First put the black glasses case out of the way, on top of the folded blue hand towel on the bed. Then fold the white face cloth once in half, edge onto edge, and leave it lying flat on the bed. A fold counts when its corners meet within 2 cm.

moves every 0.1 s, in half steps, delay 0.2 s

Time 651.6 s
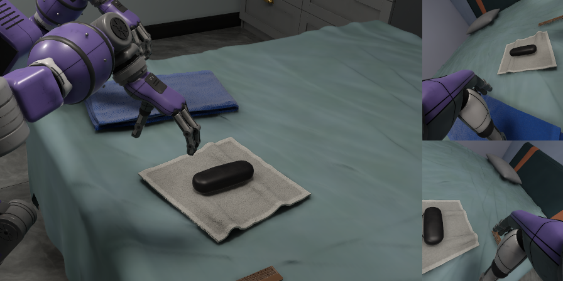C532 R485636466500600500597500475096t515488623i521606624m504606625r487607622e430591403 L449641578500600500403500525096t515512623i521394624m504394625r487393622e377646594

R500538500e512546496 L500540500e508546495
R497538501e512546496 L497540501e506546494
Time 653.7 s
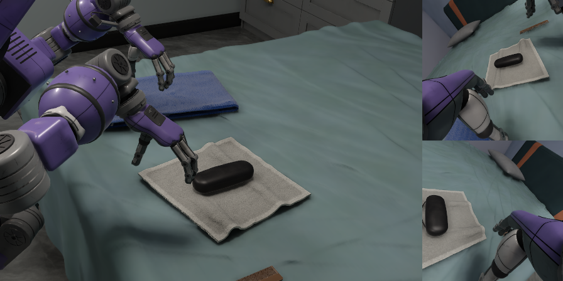C532 R485652467500600500597500475096t515488623i521606624m504606625r487607622e435612402 L466651559500600500410500544078t515497625i521406626m504402625r488402622e395648597

L500500500
hold
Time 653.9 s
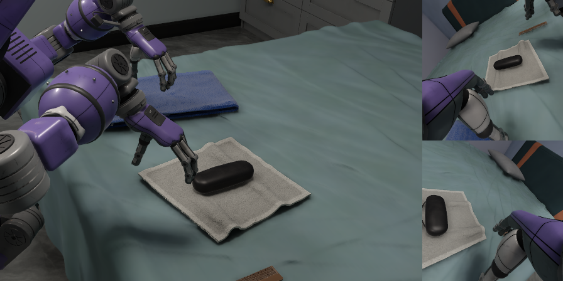C532 R485652467500600500597500475096t515488623i521606624m504606625r487607622e435612402 L468651558500600500411500546080t515499625i521405626m504404625r488403622e395647598

hold
L503502499
L506506499497502501500
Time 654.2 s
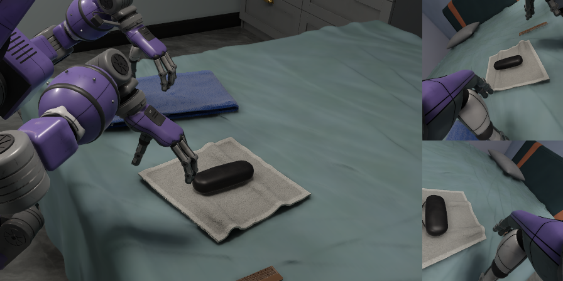C532 R485652467500600500597500475096t515488623i521606624m504606625r487607622e435612402 L468651558500600500411500546085t515503624i521403625m504403625r488403622e395647598

L508508495494502501500e507508497
L510510495492502502500e510516495
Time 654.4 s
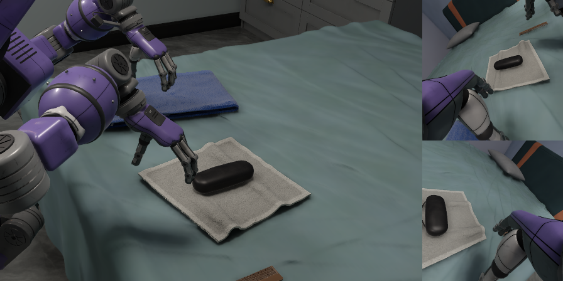C532 R485652467500600500597500475096t515488623i521606624m504606625r487607622e435612402 L468651558500600500411500546085t515503624i521403625m504403625r488403622e395647598

L514512493492502502500e513518494
L518516490490504501500e510518495
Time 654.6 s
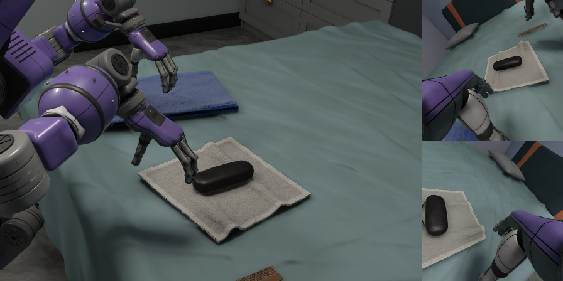C532 R485652467500600500597500475096t515488623i521606624m504606625r487607622e435612402 L469652557499600497412501547085t515503624i521403625m504403625r488403622e396648597

L520518487488506500500e518524490
L524520482487506501500e524524489
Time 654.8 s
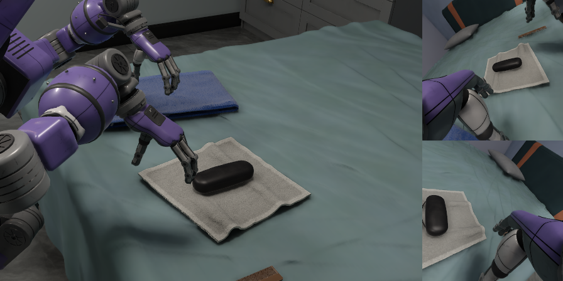C532 R485652467500600500597500475096t515488623i521606624m504606625r487607622e435611402 L470653556499600494412501548085t515503624i521403625m504403625r488403622e397649597

L526520479487508501500e524522489
L531522475487508501500e526522489
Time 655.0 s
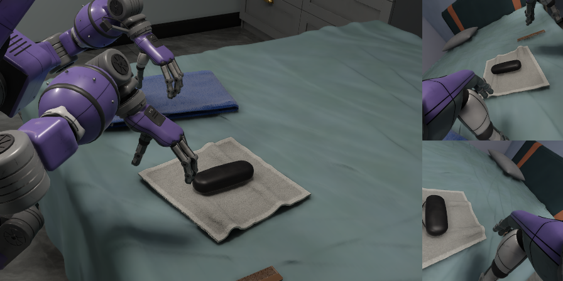C532 R485652467500600500597500475096t515488623i521606624m504606625r487607622e435612402 L472654555498600491413503549085t515503624i521403625m504403625r488403622e399652596

L534524470486510500500e534524484
L536524464486510503500e537524483
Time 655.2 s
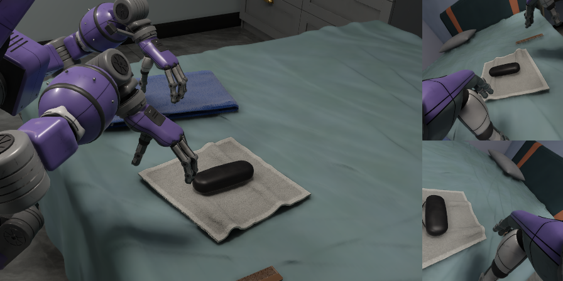C532 R485652467500600500597500475096t515488623i521606624m504606625r487607622e435612402 L475657553497599487414504551085t515503624i521403625m504403625r488403622e401654595

L536522459487512501500e541522481
L539520454487514501500e545520479
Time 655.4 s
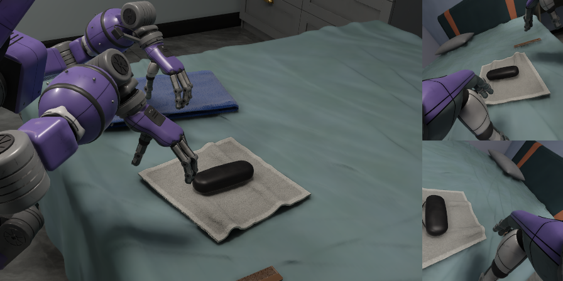C532 R485652467500600500597500475096t515488623i521606624m504606625r487607622e435612402 L479660548496598481416507554085t515503624i521403625m504403625r488403622e404656594

L541520448488516500500e549516477
L541518443490516501500e550514475
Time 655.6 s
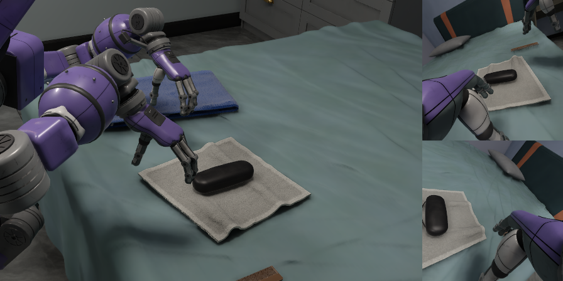C532 R485652467500600500597500475096t515488623i521606624m504606625r487607622e435612402 L482661545494597478418508557085t515503624i521403625m504403625r488403622e409658592

L542518439491516499500e551512473
L540514438494516498500e555506471
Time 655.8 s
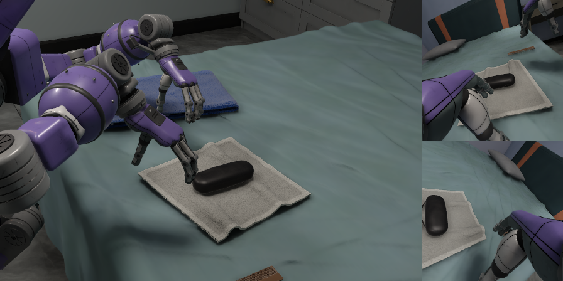C532 R485652467500600500597500475096t515488623i521606624m504606625r487607622e435611402 L487664538492596474422511562085t515503624i521403625m504403625r488403622e414659590

L540512435497516498500e553498473
L538508434499516497500e553490473
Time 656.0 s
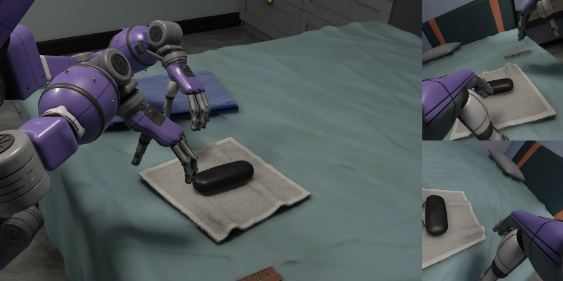C532 R485652467500600500597500475096t515488623i521606624m504606625r487607622e435611402 L491665532490595471426512566085t515503624i521403625m504403625r488403622e419660587

L536506437501516496500e551486473
L535504439503516495500e550480475
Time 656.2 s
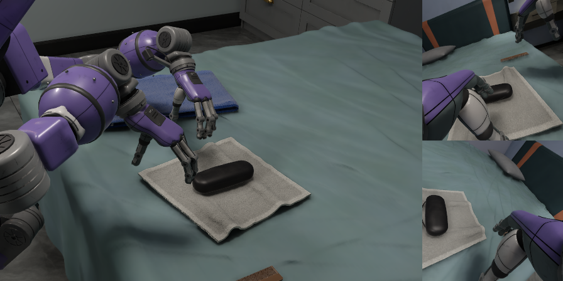C532 R485652467500600500597500475096t515488623i521606624m504606625r487607622e435612402 L495666525489595472430513570085t515503624i521403625m504403625r488403622e425660584

L533502445506516494500e547474476
L531500449509514494500e544470476
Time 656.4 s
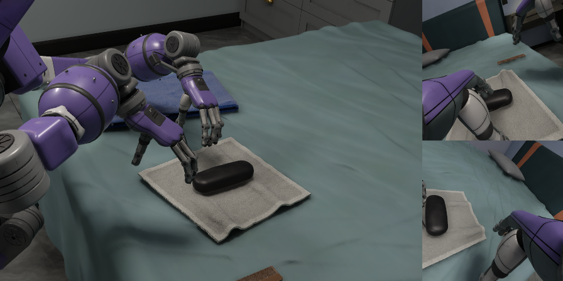C532 R485652467500600500597500475096t515488623i521606624m504606625r487607622e435611402 L498667520489595472434513574085t515503624i521403625m504403625r488403622e430659581

L529498455510512492500e540466478
L529498462510510492500e536464481
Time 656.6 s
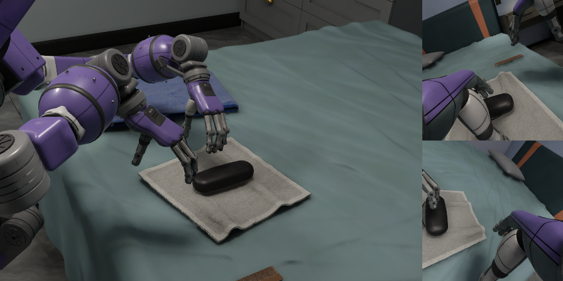C532 R485652467500600500597500475096t515488623i521606624m504606625r487607622e435612402 L501667515489596475438513578085t515503624i521403625m504403625r488403622e435656578

L528498468512508493500e531464482
L525496476512508493500e528464482
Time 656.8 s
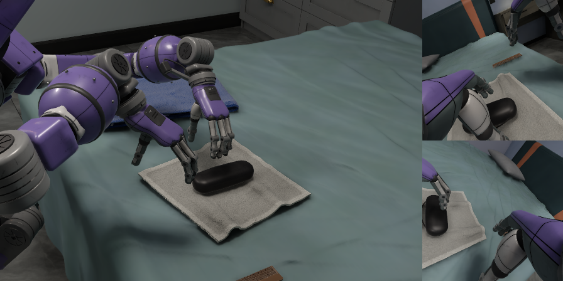C532 R485652467500600500597500475096t515488623i521606624m504606625r487607622e435612402 L504667510490597480442511581085t515503624i521403625m504403625r488403622e440653576

L525494480512506493500e524464485
L523494486512504493500e520466487
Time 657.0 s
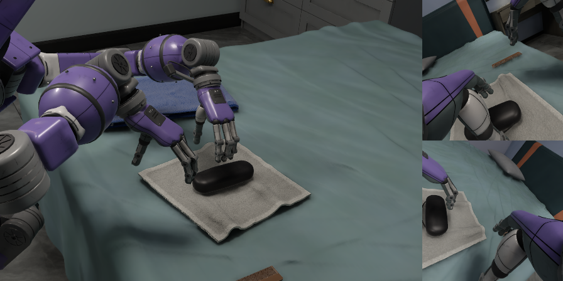C532 R485652467500600500597500475096t515488623i521606624m504606625r487607622e435612402 L508667506492599485446508584085t515503624i521403625m504403625r488403622e443649574

L521494490513504492500e517466489
L519494496512504493500e514470490
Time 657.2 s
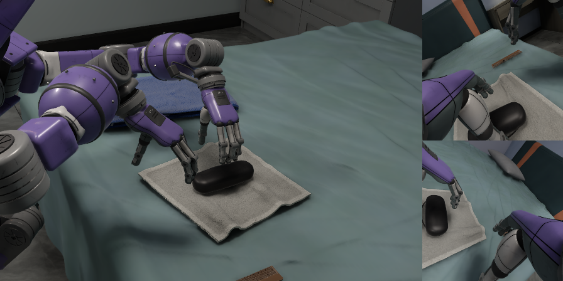C532 R485653467500600500597500475096t515488623i521606624m504606625r487607622e435612402 L511666505494599489448506585085t515503624i521403625m504403625r488403622e446645572

L517494499509502494500e509474494
L514494500508500495500e509476494
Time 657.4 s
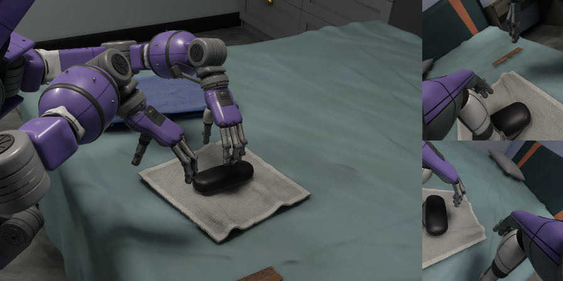C532 R485652467500600500597500475096t515488623i521606624m504606625r487607622e435612402 L513665504496600494449503586085t515503624i521403625m504403625r488403622e448642571

L512494500506500494500e504482498
L507496500505500496500e504484498
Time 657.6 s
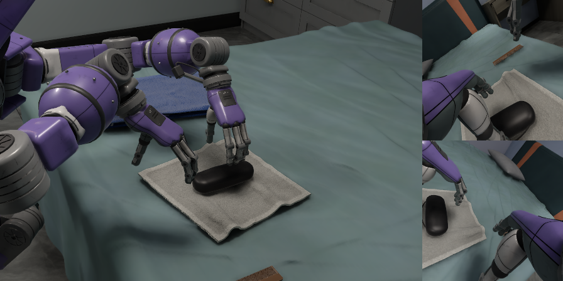C532 R485652467500600500597500475096t515488623i521606624m504606625r487607622e435612402 L515665504498600497450502586085t515503624i521403625m504403625r488403622e449639570

L504498501
hold
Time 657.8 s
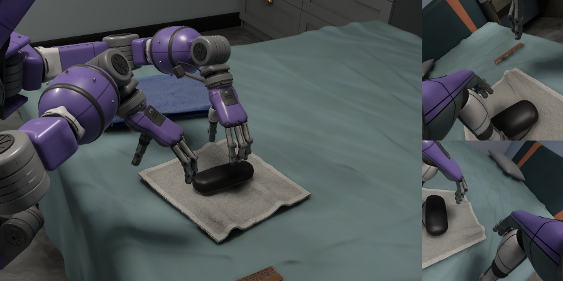C532 R485652467500600500597500475096t515488623i521606624m504606625r487607622e435612402 L516664504499600499450501586085t515503624i521403625m504403625r488403622e450637569

hold
hold
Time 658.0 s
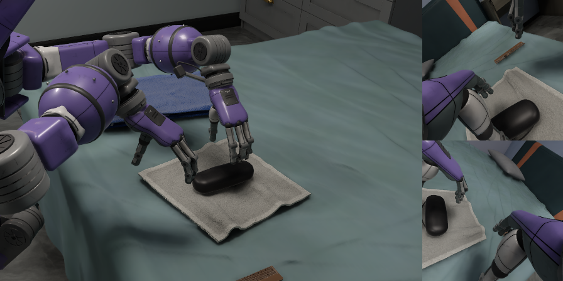C532 R485652467500600500597500475096t515488623i521606624m504606625r487607622e435612402 L516664504500600500450500586085t515503624i521403625m504403625r488403622e450636569

L500516500
L502534501
L501558503502498501500
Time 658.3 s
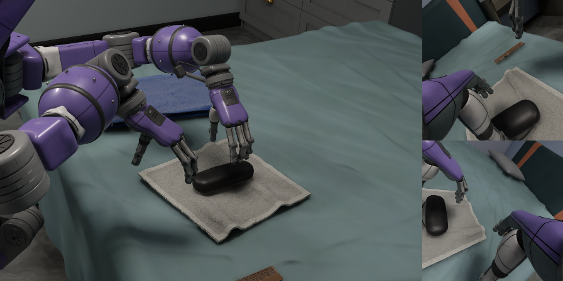C532 R485652467500600500597500475096t515488623i521606624m504606625r487607622e435612402 L516664504500600500450500586085t515503624i521403625m504403625r488403622e450636569

L501570503
L499568502500498500500
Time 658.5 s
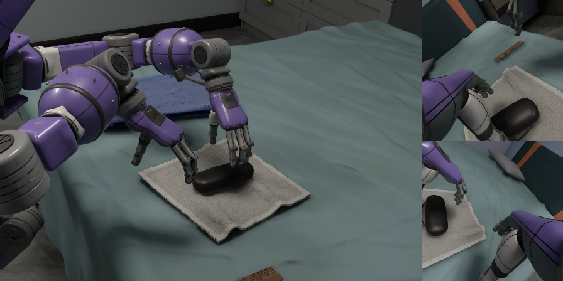C532 R485652467500600500597500475096t515488623i521606624m504606625r487607622e435612402 L516667504500600500450500586085t515503624i521403625m504403625r488403622e450637570

L500560500
L500544500
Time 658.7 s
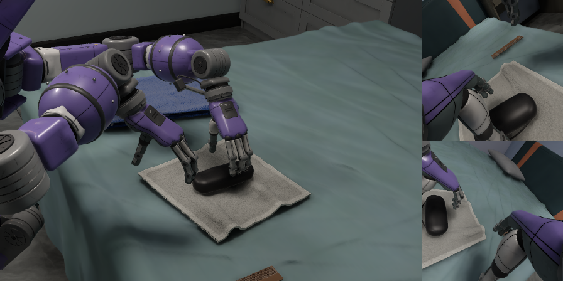C532 R485652467500600500597500475096t515488623i521606624m504606625r487607622e435612402 L516674505500600500449499586085t515503624i521403625m504403625r488403622e449640570

L500530500
L500516500
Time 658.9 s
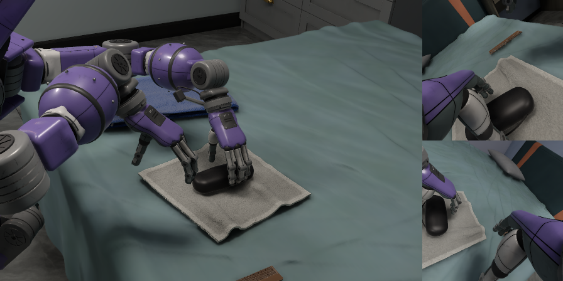C532 R485652467500600500597500475096t515488623i521606624m504606625r487607622e435612402 L516679505500600500448500586085t515503624i521403625m504403625r488403622e448642571

L500506500
hold
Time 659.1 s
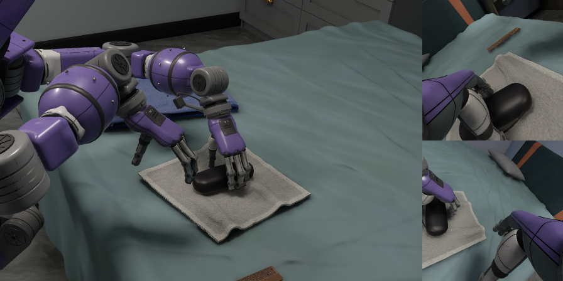C532 R485652467500600500597500475096t515488623i521606624m504606625r487607622e435612402 L516684505500600500448500586085t515503624i521403625m504403625r488403622e448644571

hold
Lt500497500i500504500m500503500r500503500
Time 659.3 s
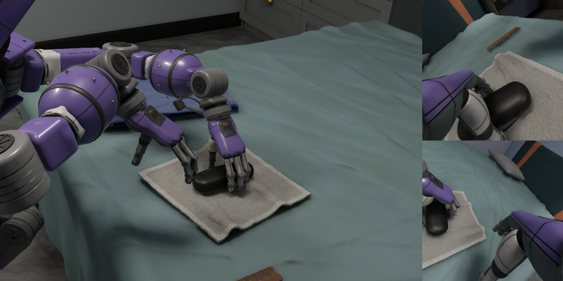C532 R485652467500600500597500475096t515488623i521606624m504606625r487607622e435612402 L516685505500600500448500586085t515503624i521403625m504403625r488403622e448644571

Lt500491500i500510500m500508500r500508500
Lt500488500i500513500m500512500r500512500
Lt500488500i500513500m500512500r500512500
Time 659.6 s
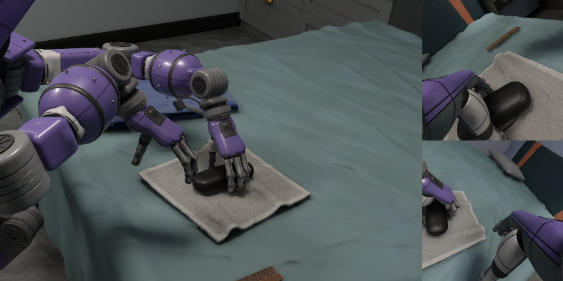C532 R485652467500600500597500475096t515488623i521606624m504606625r487607622e435612402 L516685505500600500448500586084t515503624i521404625m504404625r488403622e448644571

Lt500503500i500506500m500512500r500512500
Lt500495500i500502500m500499500r499500500
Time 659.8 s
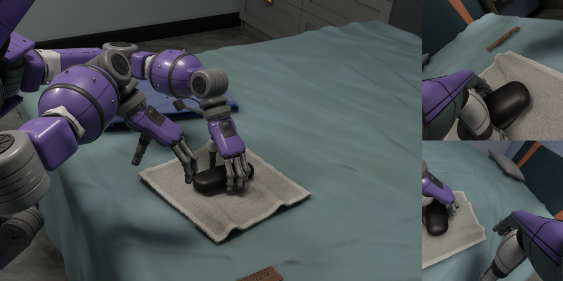C532 R485652467500600500597500475096t515488623i521606624m504606625r487607622e435612402 L516685505500600500448500586070t515496624i521412625m504411625r488410622e448644571

Lt500488500i500503500m500498499r500500499
Lt500481500i500504500r500500499
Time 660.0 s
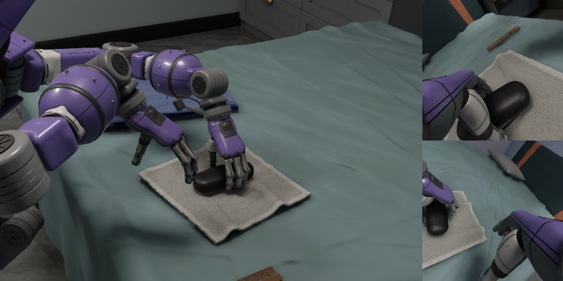C532 R485652467500600500597500475096t515488623i521606624m504606625r487607622e435612402 L516685505500600500448500586066t515496624i521414625m504414625r488414622e448644571

Lm500501500r501501500
Lt500485500i500509500m500505500
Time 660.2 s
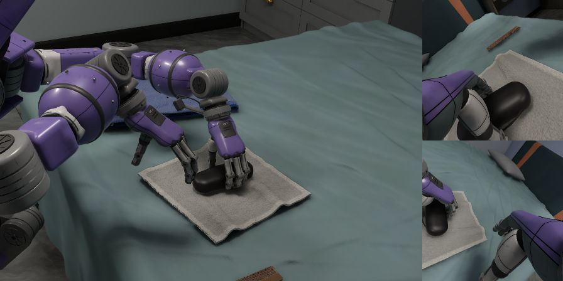C532 R485652467500600500597500475096t515488623i521606624m504606625r487607622e435612402 L516685505500600500448500586067t516498624i521416625m504415626r487416622e448644571

Lt499487500i500510500
hold
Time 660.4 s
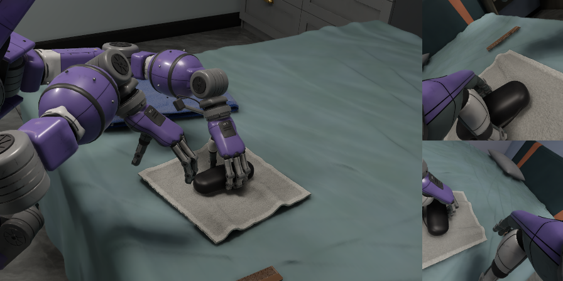C532 R485652467500600500597500475096t515488623i521606624m504606625r487607622e435612402 L516685505500600500448500586064t516493624i521414625m504412625r487414621e448644571

hold
L500478500
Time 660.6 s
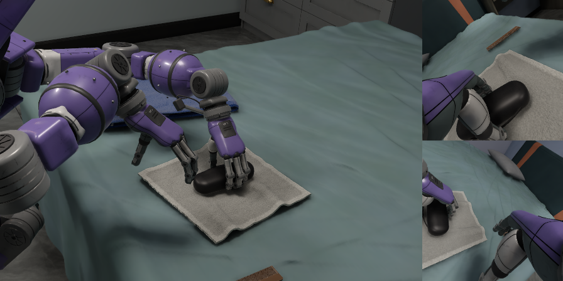C532 R485652467500600500597500475096t515488623i521606624m504606625r487607622e435612402 L516685505500600500448500586063t516492625i521414625m504413625r488413621e448644571

L501452503
L497424512e500466507
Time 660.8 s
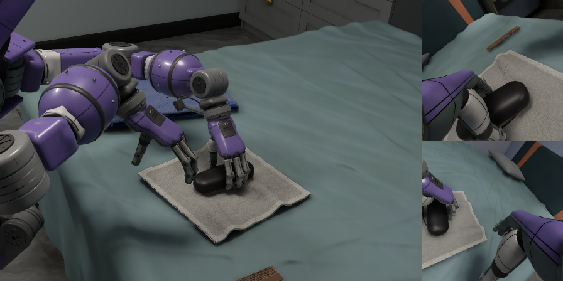C532 R485652467500600500597500475096t515488623i521606624m504606625r487607622e435612402 L516685505500600500448500586063t515492625i521414625m504414625r488413622e448644571

L489412528
L478420555500494500500
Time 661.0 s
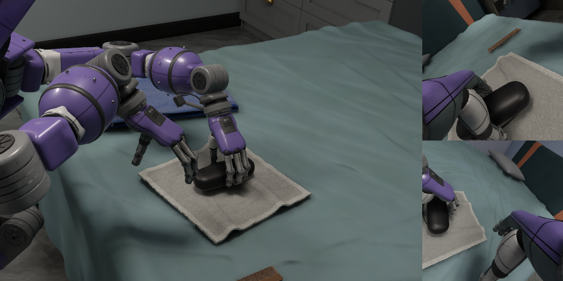C532 R485652467500600500597500475096t515488623i521606624m504606625r487607622e435612402 L516681505500600500448500586063t515493625i521415625m504414625r488413622e448643571

L470438579500490500500
L466468597500486500500
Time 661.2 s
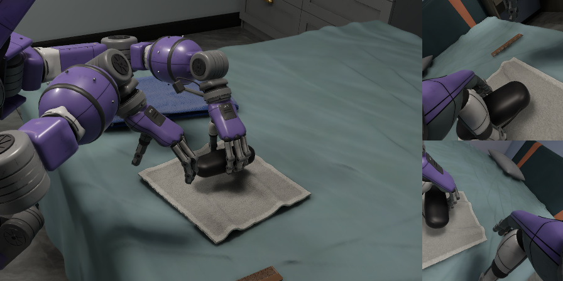C532 R485652467500600500597500475096t515488623i521606624m504606625r487607622e435612402 L516672507500600500448500586063t515493625i521415625m504414625r488413622e447638572

L463486605500486500500
L462498606500486500500
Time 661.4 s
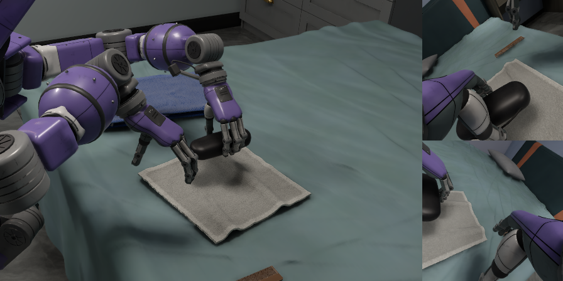C532 R485652467500600500597500475096t515488623i521606624m504606625r487607622e435612402 L513665515500600500445500584063t515493625i521415625m504414625r488413622e443636577

L461500604500486500500
L461500604499488502500
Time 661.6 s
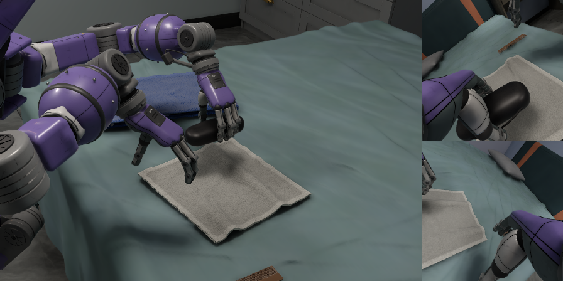C532 R485652467500600500597500475096t515488623i521606624m504606625r487607622e435612402 L509664526501600500441500581063t515493625i521415625m504414625r488413622e436635584

L462500606501488503500
L463500605502488501500
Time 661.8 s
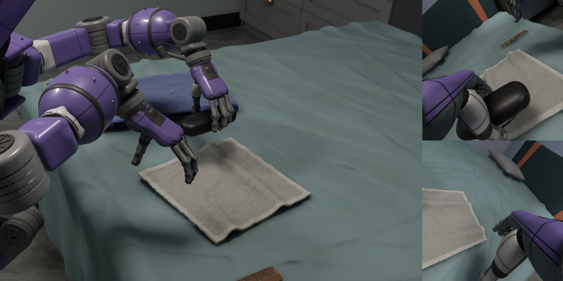C532 R485652467500600500597500475096t515488623i521606624m504606625r487607622e435612402 L506664534501600500438501579063t515493625i521415625m504414625r488413622e428633589

L463500605500486500500t501487499r500502500
L461500604500486500500
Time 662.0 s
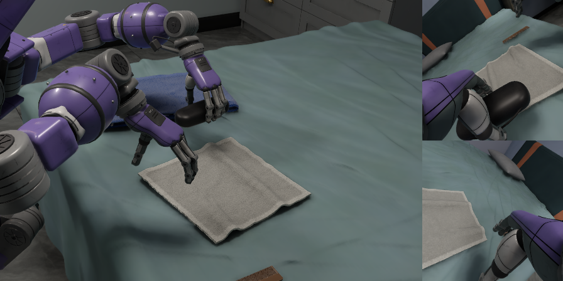C532 R485652467500600500597500475096t515488623i521606624m504606625r487607622e435612402 L502664544500600500435501576063t515493625i521415625m504414625r488413622e420631593

L462500606502486501500e437482516
L462500606502488501500e445490512
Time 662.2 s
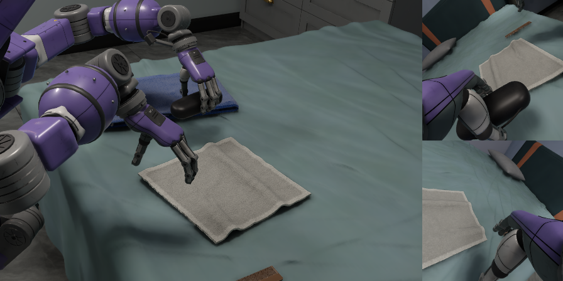C532 R485652467500600500597500475096t515488623i521606624m504606625r487607622e435612402 L497664558501600500430500572063t515493625i521415625m504414625r488413622e412628596

L463500605500488500500e450488508
L460500605500486500500e451488506
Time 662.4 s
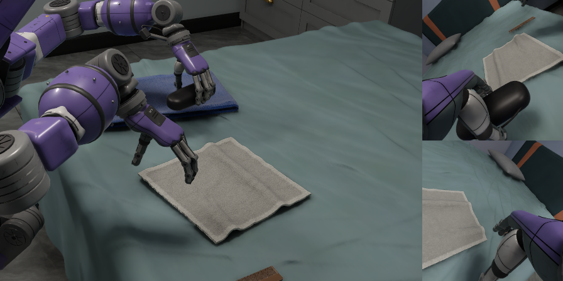C532 R485652467500600500597500475096t515488623i521606624m504606625r487607622e435612402 L493664569500600500427500568063t515492624i521415625m504414625r488413622e405626598

L460504605500484500500
L466520597500486500500
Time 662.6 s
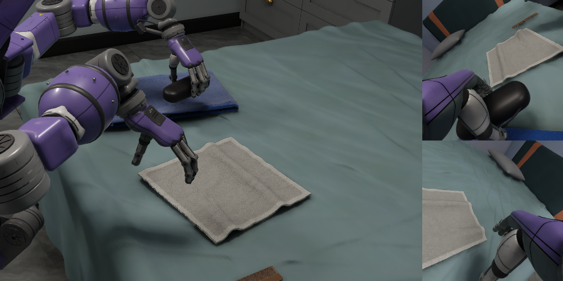C532 R485652467500600500597500475096t515488623i521606624m504606625r487607622e435612402 L489664580501600500424500565063t515492624i521415625m504414625r488413622e400625598

L467542591501488503500
L475562567502492501500
